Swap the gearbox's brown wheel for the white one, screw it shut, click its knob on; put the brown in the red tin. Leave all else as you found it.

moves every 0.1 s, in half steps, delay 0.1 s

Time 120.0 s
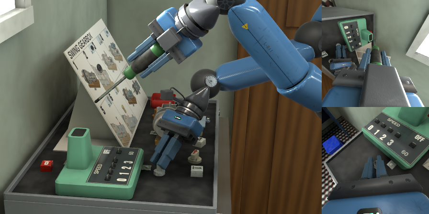C521 R505646531451568446426500567012e605585592 L494581511431567525437426523030e595594503

R505462525500494500500
R506454541500490500500
R506448559501486498500
R508444572501482498500
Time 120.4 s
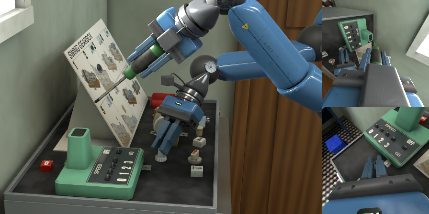C521 R506638537453569444423499564012e608588596 L494581511430567525437426523030e595594503

R511442580501480498500
R511444584501478498500
R509452588501478498500
R510464590500478500500
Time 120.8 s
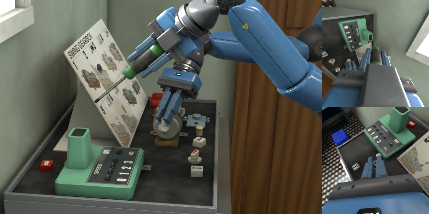C521 R508625554462570439415500552012e609590605 L494581511430567525437426523030e595594503

R511474593498476499500
R511486598498476499500
R512496600500476500500
R513504594498476499500
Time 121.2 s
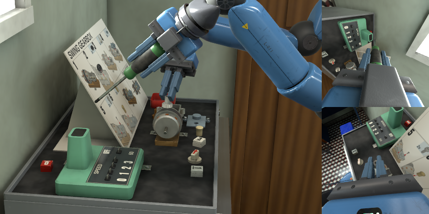C521 R510619575474569433407500536012e605588614 L494581511430567525437426523030e595594503

R510508581498480499500
R509510563500484500500
R505508543499488502500
R503508524
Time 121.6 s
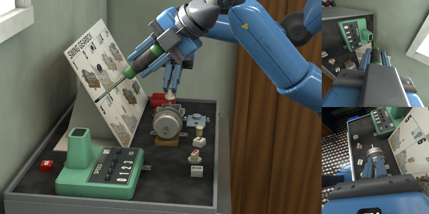C521 R513621593484569429402500522012e601584623 L494581511430567525437426523030e595594503

R502506510
R501504503
R500504500
hold
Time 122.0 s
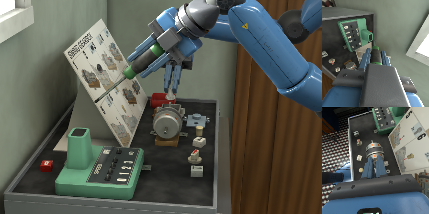C521 R513623596486568428402500519012e600583625 L494581511430567525437426523030e595594503

hold
hold
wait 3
R502502501
R502506501
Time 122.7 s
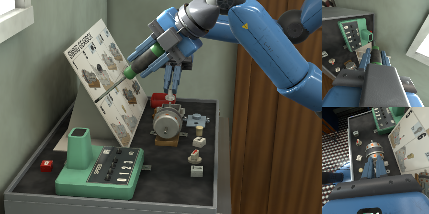C521 R513623596486568428402500519012e600583625 L494581511430567525437426523030e595594503

R503508499
R503508499
R500510500
R500508500
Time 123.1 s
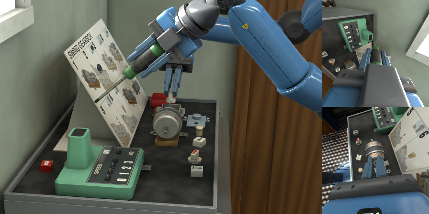C521 R513625596486568428402500519012e601583625 L494581511430567525437426523030e595594503

R500504500
hold
hold
hold
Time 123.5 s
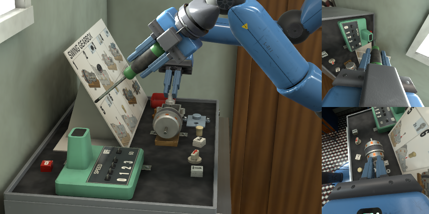C521 R513626596486568428402500519012e600583625 L494581511431567525437426523030e595594503

R503504499
R503510499
R502520501
R502526501
R503528499
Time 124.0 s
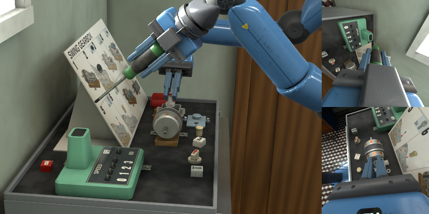C521 R513629596485568428402499519012e600583625 L494581511430567525437426523030e595594503

R503526499
R503520499
R503516499
R503510499
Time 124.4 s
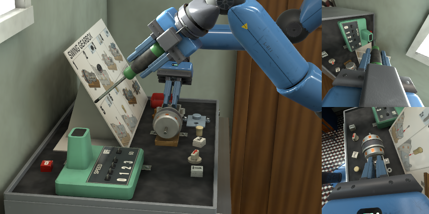C521 R513634596486568428402500519012e600583625 L494581511431567525437426523030e595594503

R502506501
hold
hold
hold
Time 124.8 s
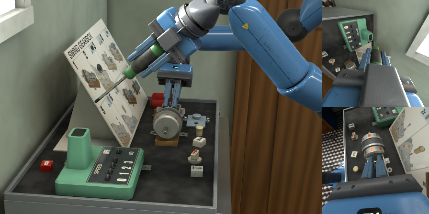C521 R513636596485568428402499519012e599582625 L494581511430567525437426523030e595594503

R500500500500500500500
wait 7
R500500500500500500518
hold
hold
hold
hold
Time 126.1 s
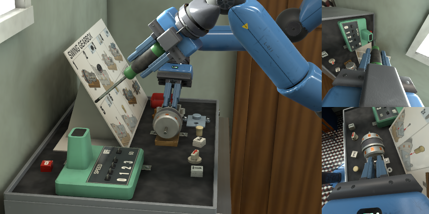C521 R513636596486568428402500519020e599582625 L494581511430567525437426523030e595594503

hold
hold
hold
R503496504
R504494509
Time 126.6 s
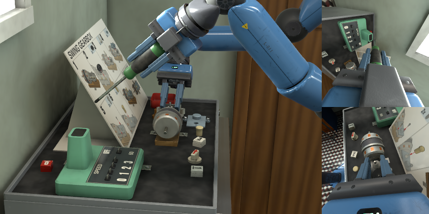C521 R513636596486568428402500519030e599582625 L494581511430567525437426523030e594594503

R504486518501500498500
R506480523
R511478528505498498500
R516482531512498499500
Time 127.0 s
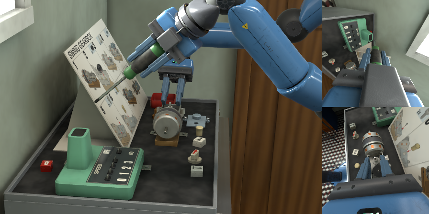C521 R514633601486569429402500519030e600583627 L494581511430567525437426523030e595594503

R522492531521498497500
R528500532531498496500
R535508533541496494500
R541516534548496493500
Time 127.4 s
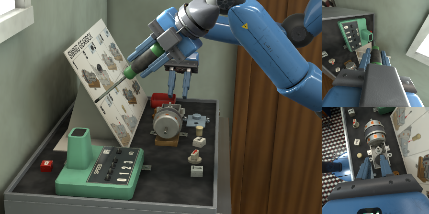C521 R519631608489582443402499518030e604586626 L494581511431567525437426523030e594594503

R543518535551494492500
R542516537551494492500
R540512536549494491500
R539512533545496491500
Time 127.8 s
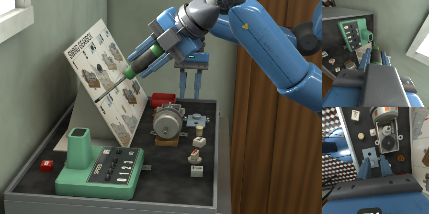C521 R529635616495597478401498513030e609591621 L494581511430567525437426523030e595594503

R528508523533496492500
R518506514521496495500
R508502506510498498500
hold
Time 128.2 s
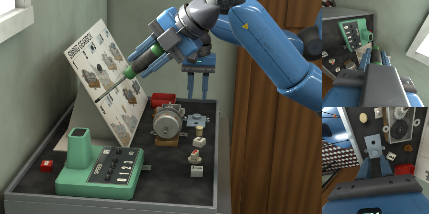C521 R534636621500600499401500510030e612593617 L494581511430567525437426523030e594594503

hold
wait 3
R501500498
hold
hold
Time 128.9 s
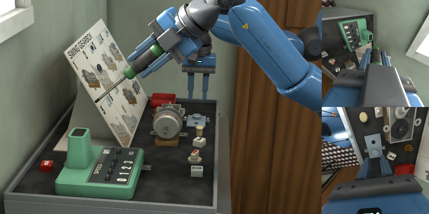C521 R534637621500600500401500510030e612593617 L494581511430567525437426523030e595594503

hold
R500506500
R500512500
R503522499
R503534499
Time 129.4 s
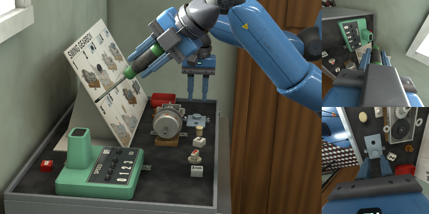C521 R534638621500600500401500510030e613593617 L494581511430567525437426523030e595594503

R500540500
R500540500
R500536500
R500528500
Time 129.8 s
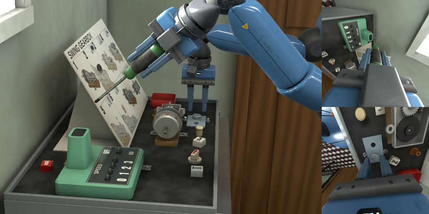C521 R534647621500600500401500510030e614594617 L494581511430567525437426523030e595594503

R500520500
R503516499
R503510499
R500506500
